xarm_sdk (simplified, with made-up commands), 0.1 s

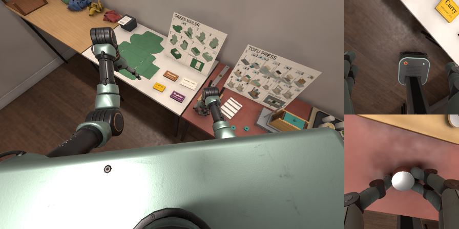R 454 -242 21, 0 0 -100, -44 -90 0, 25, tips 0 -21 145, 12 21 146, -12 21 146. L 590 194 265, 0 0 -100, 0 -100 0, 126, tips 0 75 145, 12 -74 147, -12 -74 147. Base. Camera 113 -7 832, 39 -4 -92, -11 -99 0
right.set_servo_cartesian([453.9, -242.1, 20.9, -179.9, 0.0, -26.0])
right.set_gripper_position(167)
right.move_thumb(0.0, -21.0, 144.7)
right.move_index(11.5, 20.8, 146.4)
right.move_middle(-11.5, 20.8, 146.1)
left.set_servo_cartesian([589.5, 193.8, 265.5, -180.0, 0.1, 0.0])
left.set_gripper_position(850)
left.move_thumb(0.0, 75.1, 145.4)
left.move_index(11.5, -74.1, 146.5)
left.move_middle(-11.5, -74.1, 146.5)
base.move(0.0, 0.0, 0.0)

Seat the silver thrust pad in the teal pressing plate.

right.set_servo_cartesian([454.0, -242.2, 28.8, -179.9, 0.0, -26.0])
right.set_gripper_position(66)
right.move_thumb(0.0, -5.8, 138.9)
right.move_index(11.5, 9.2, 142.3)
right.move_middle(-11.5, 9.3, 142.4)
left.set_servo_cartesian([589.5, 194.1, 265.4, -179.9, 0.1, 0.0])
base.move(0.0, -0.1, 0.0)
